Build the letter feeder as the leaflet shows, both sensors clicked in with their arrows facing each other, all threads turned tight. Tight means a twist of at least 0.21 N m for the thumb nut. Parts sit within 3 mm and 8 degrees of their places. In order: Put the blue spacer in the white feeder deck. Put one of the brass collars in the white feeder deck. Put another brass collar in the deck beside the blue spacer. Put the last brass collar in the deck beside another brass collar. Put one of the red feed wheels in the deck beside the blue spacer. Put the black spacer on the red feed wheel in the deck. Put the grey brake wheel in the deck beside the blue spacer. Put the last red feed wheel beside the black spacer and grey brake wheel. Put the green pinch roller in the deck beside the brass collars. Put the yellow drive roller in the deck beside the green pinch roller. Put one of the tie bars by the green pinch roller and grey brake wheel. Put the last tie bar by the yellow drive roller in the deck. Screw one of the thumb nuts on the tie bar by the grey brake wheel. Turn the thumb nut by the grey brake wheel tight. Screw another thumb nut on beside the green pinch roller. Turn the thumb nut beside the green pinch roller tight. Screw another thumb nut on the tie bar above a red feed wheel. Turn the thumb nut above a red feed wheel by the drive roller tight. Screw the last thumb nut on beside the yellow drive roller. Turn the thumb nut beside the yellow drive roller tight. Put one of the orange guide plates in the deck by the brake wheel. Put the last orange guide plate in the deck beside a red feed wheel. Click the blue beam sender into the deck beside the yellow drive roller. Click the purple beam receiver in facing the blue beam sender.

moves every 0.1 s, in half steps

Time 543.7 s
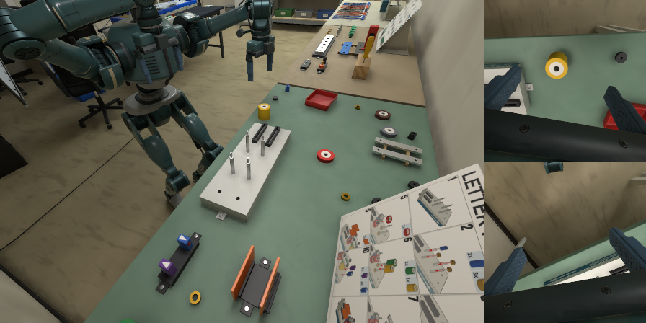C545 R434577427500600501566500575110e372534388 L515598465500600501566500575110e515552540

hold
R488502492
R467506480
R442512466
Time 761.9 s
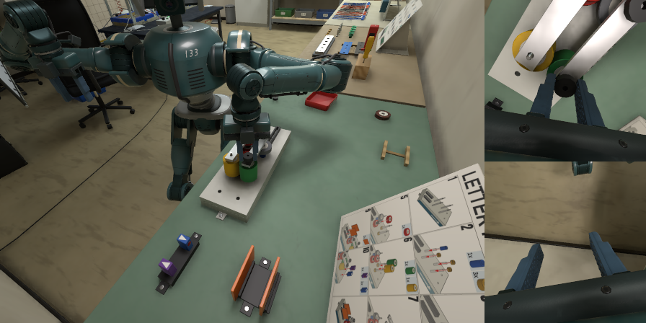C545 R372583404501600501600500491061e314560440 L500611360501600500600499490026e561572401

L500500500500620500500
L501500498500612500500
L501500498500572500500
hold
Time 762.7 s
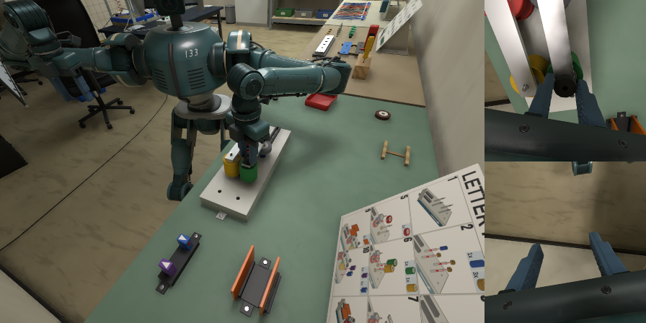C545 R372583404501600501600500491061e314560440 L500611360501600500566500425033e561573401

hold
hold
L500500500500492500500
L500500500500450500500
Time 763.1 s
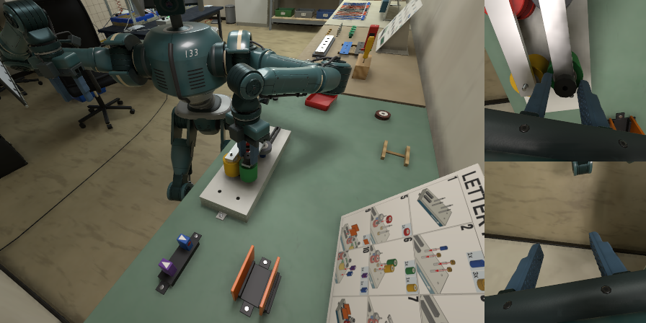C545 R372583404501600501600500491061e314560440 L500611360501600500570500429034e561573401

L501500498502406501500e498490499
L501500498502384501500
L500500500500378500500
L499500502500378500500
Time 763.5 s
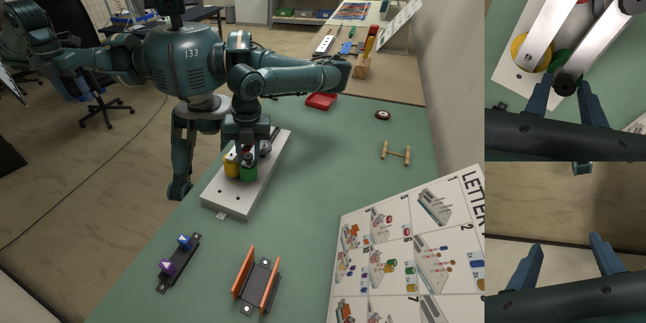C545 R372583404501600501600500491061e314560440 L500611360501600501600499505034e561572401

L500500500500380500500
L500500500500380500500
L500500500500378500500e501490503
L500500500500378500500
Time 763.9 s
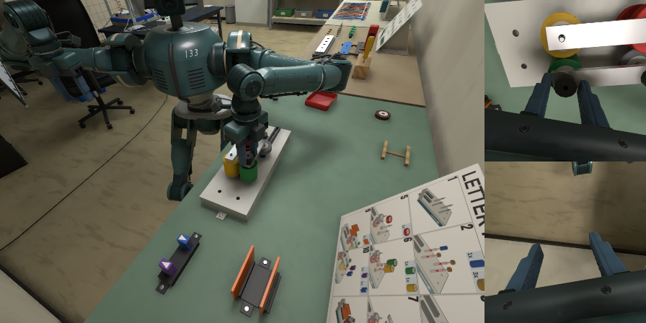C545 R372583404501600501600500491061e314560440 L500611360501600501569499572034e561571401

L501500498500376500500
L500502500500378500500
L500500500498378499500
L500500500498378499500
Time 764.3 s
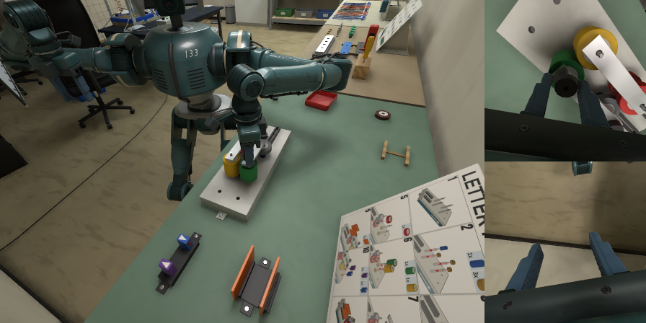C545 R372583404501600501600500491061e314560440 L501611360501600501476499597034e561571401

L500500500500378500500e501492503
L500500500500378500500
L500498500498378499500
L500500500500378500500
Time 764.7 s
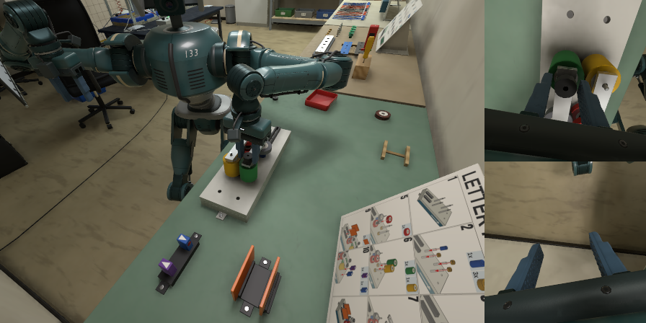C545 R372583404501600501600500491061e314560440 L500611360501600501410500543034e561570401

L500500500500376500500
L500500500500378500500e501490503
L500500500500378500500
L500500500500378500500
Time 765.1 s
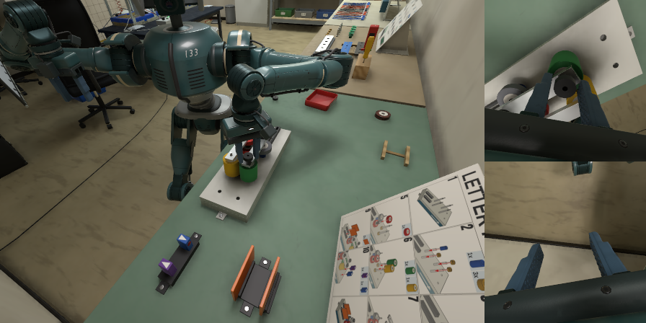C545 R372583404501600501600500491061e314560440 L501611360500600501409501458034e561568402

L500500500500376500500
L500500500500376500500
L500500500500376500500
L500500500500378500500e501492503
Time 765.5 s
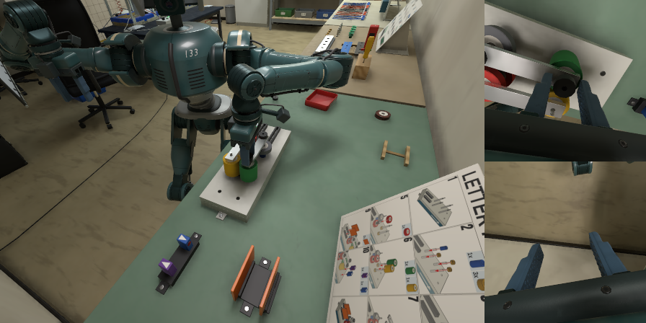C545 R372583404501600501600500491061e314560440 L501611360500600501476501403034e561568402

L500500500500388500500
L500500500500426500500
L500500500500472500500
hold
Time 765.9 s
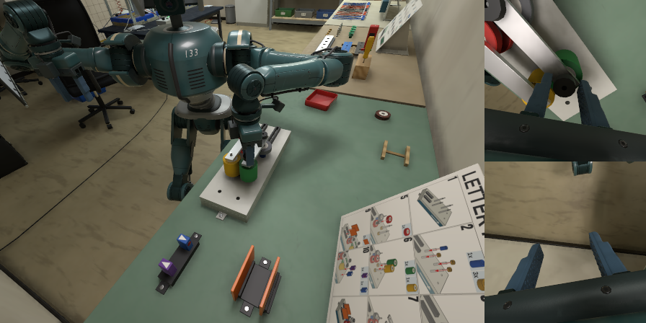C545 R372583404501600501600500491061e314560440 L501611360500600501520501402034e562567402

hold
L500500500500502500486
hold
hold
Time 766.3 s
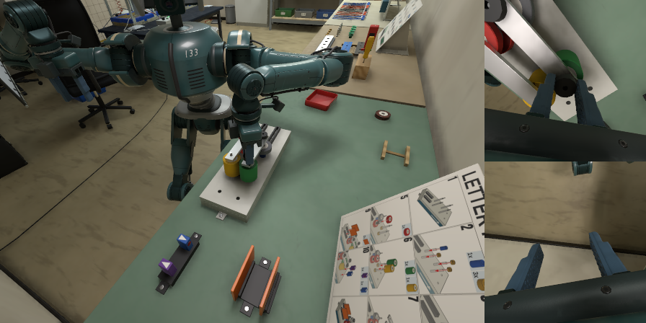C545 R372583404501600501600500491061e314560440 L500611360500600501519501402027e562567402

hold
L501500498500508500500
L501500498500548500493
L501500498500594500504
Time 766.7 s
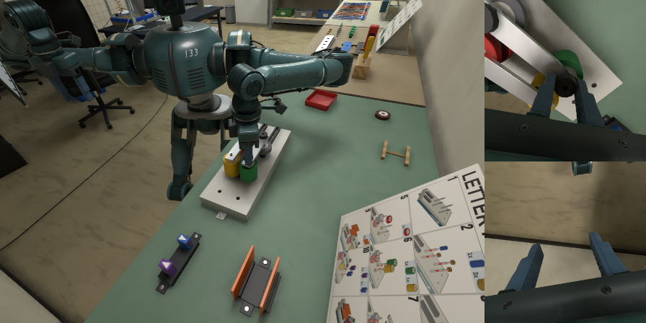C545 R372583404501600501600500491061e314560440 L500611360500600501497501400026e562568402

L501500498500618500500
L501500498500622500500e500498500
L498500499500622500500
L498500499500624500500
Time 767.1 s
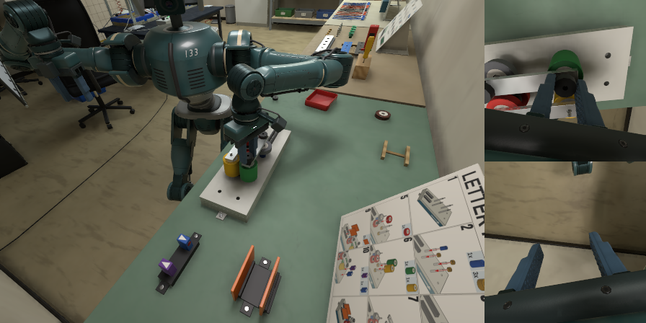C545 R372583404500600501600500491061e314560440 L500611360500600501421501439026e561568402

L498500499500622500500
L500500500501622498500
L500500500501622498500
L500500500500624500500e500502500
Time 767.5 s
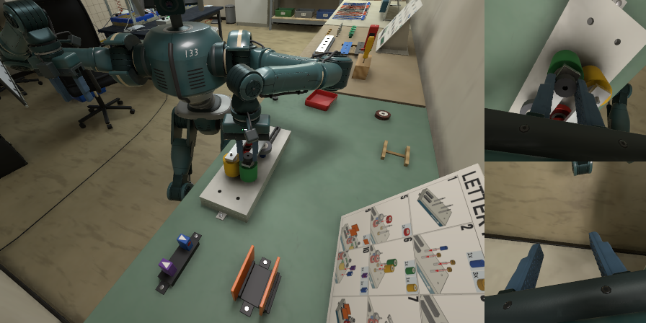C545 R372583404501600501600500491061e314560440 L500611360501600501401501512026e561570401

L499500502500624500500
L499500502500622500500
L499500502502624501500
L499500502502622501500e500500500
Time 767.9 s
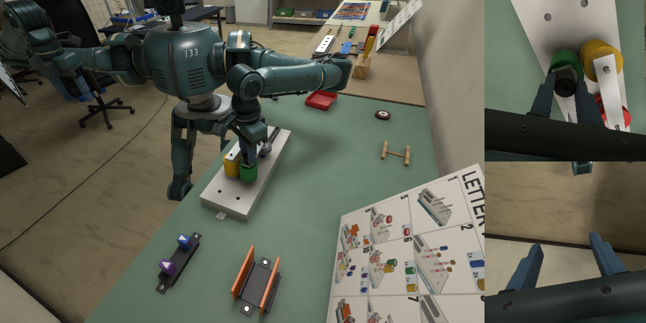C545 R372583404501600501600500491061e314560440 L500611360501600501456500590026e561571401

L499500502500622500500
L501500503500624500500
L501500503503624499500
L502500501503622499500
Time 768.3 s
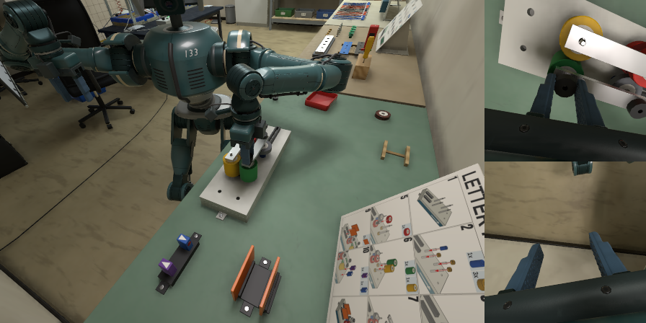C545 R372583404501600501600500491061e314560440 L500611360501600500532499595026e561571401

L502502501503622499500e500498500
L502502501500622500500
L502502501500622500500
L502502501503624499500
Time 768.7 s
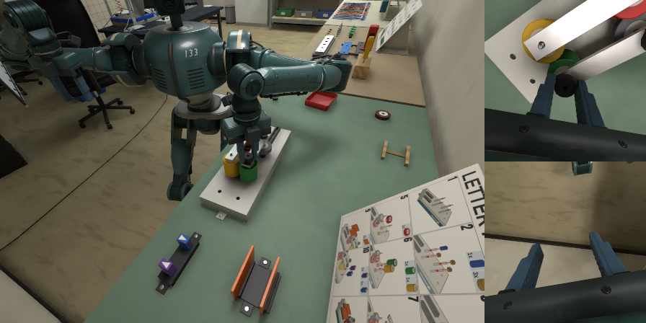C545 R372583404501600501600500491061e314560440 L500611360500600500597500525026e561572401

L502502501503622499500
L503502499501620498500
L503502499500622500500e498500499
L503502499500614500500
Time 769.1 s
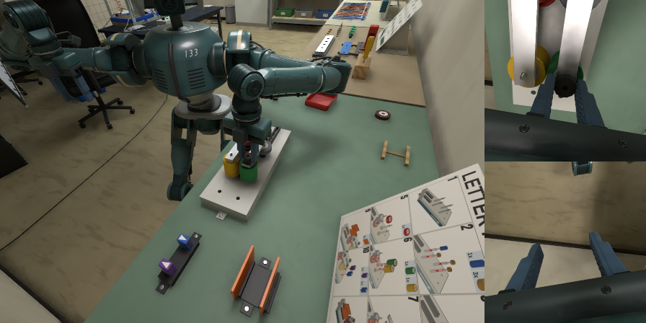C545 R372583404501600501600499491061e314560440 L500611360500600501587500450026e561573401

L503502499501574498500
L503502499501528498500
hold
hold
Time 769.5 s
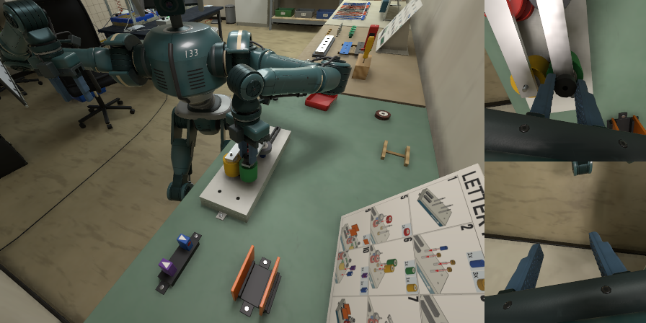C545 R372583404501600501600499491061e314560440 L500611360500600501565500424026e561573401

L500500500500498500510
L500500500500490500508
L500500500500450500500
L500500500500406500500
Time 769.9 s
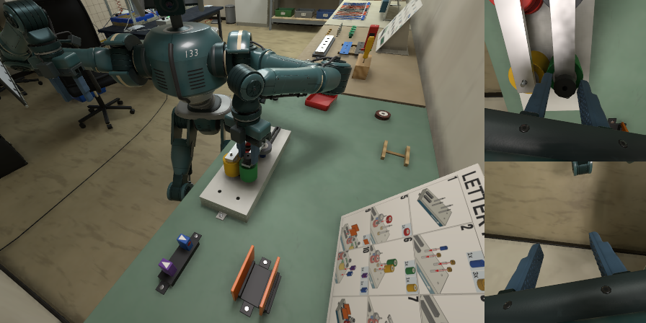C545 R372583404501600501600500491061e314560440 L501611360500600501582500442034e561573401

L500500500500382500500e501490503
L500500500498378499500
L500500500498378499500
L500500500499376502500
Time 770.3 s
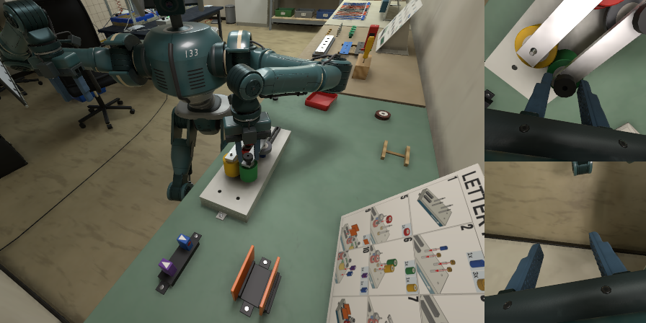C545 R372583404501600501600500491061e314560440 L501611360501600500597499526034e561572401

L500500500499378502500
L500500500500378500500
L500500500500378500500e498490499
L500500500499378502500
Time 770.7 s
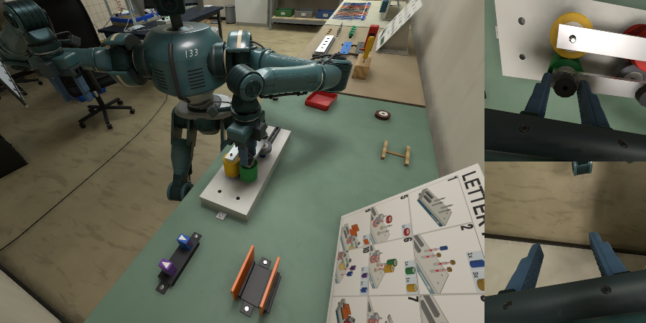C545 R372583404501600501600500491061e314560440 L501611360501600500541499591034e561571401

L500500500499378502500
L500502500499378502500
L500500500500378500500
L500498500500378500500
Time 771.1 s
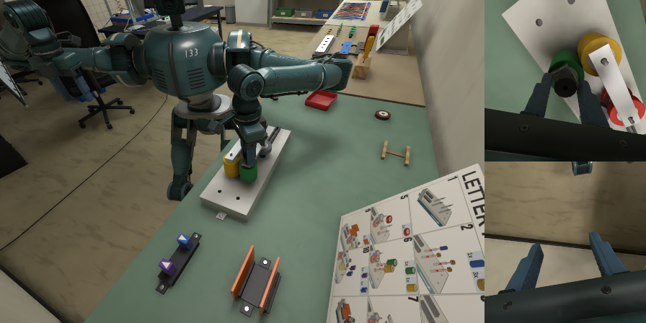C545 R372583404501600501600500491061e314560440 L501611360501600501456500590034e561571401

L500500500500378500500e501488503
L500500500500378500500
L500500500500376500500
L500500500499378502500
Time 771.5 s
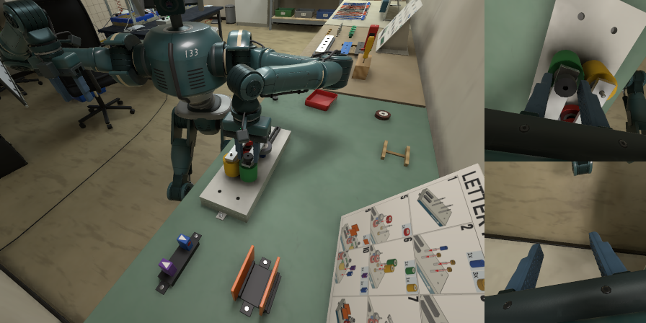C545 R372583404501600501600500491061e314560440 L501611360501600501406500533034e561569402

L500500500497378501500
L500500500500376500500
L500500500500378500500
L500500500500378500500e501490503
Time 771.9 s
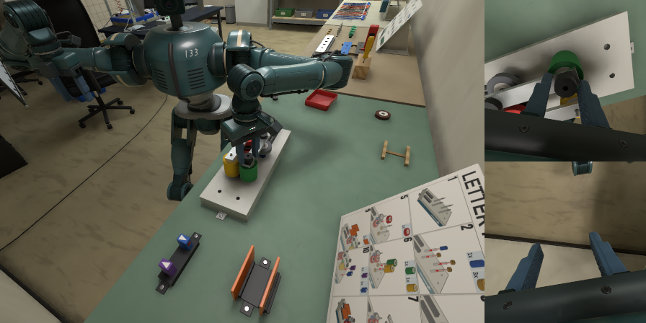C545 R372583404501600501600500491061e314560440 L501611360501600500421501439034e562569402

L500500500500376500500
L500498500500376500500
L500500500500378500500
L500500500499386502500
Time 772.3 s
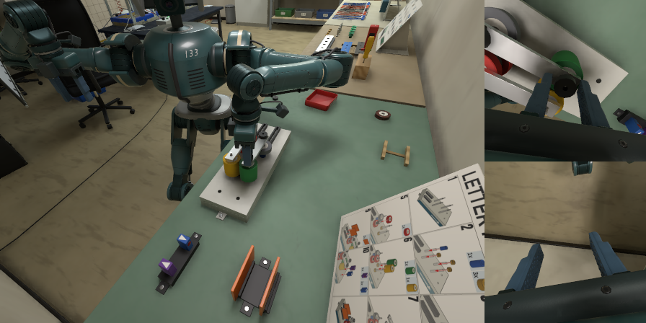C545 R372583404501600501600500491061e314560440 L501611360501600500497500400034e561568402

L500500500499426502500
L500500500
L500500500500496500500
hold
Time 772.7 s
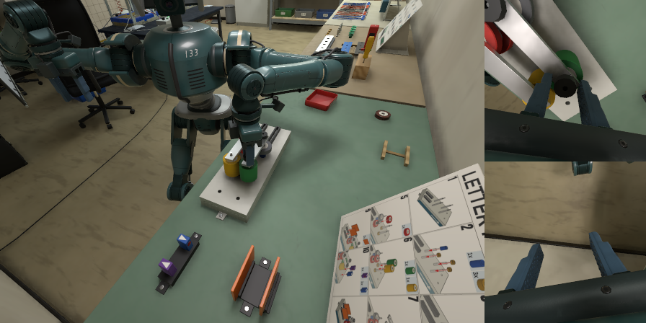C545 R372583404501600501600500491061e314560440 L501611360500600500520500402034e562568402

L500500500500500500486
hold
hold
hold
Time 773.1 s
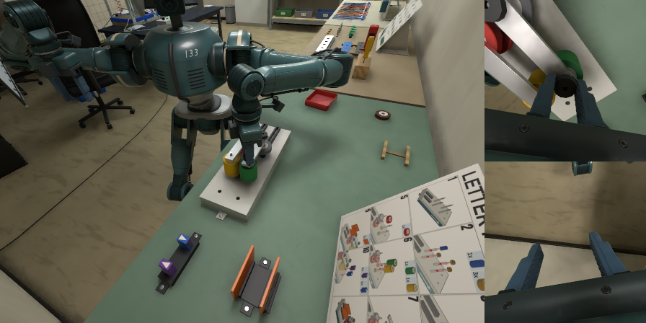C545 R372583404501600501600500491061e314560440 L501611360500600500520500402026e562568402

L500500500500508500500
L500500500500550500493
L500500500500594500504e498496499
L500500500501616498500
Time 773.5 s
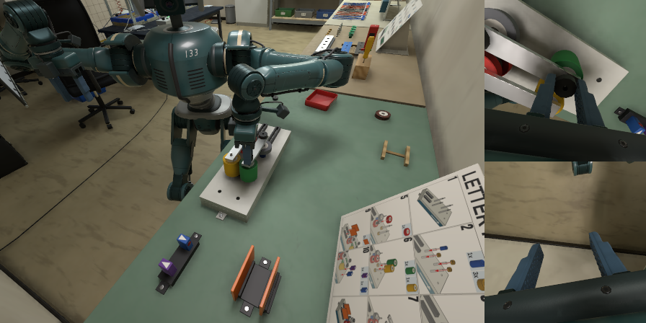C545 R372583404501600501600500491061e314560440 L501611360500600500475500403026e562568402

L500500500501622498500
L500500500500622500500
L500500500502622501500
L500500500501624498500
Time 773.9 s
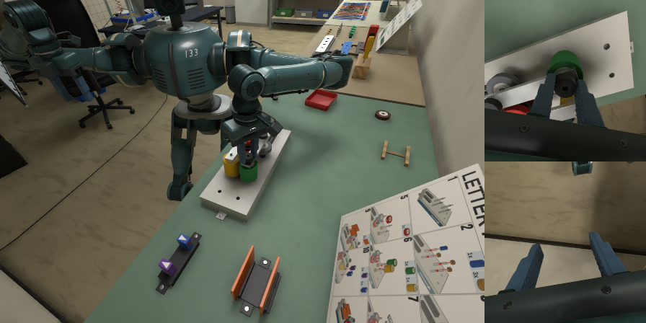C545 R372583404501600501600500491061e314560440 L500611360500600501409500459026e562569402

L500500500501624498500e497498497
L500500500500620500500
L500500500500622500500
L500500500501622498500
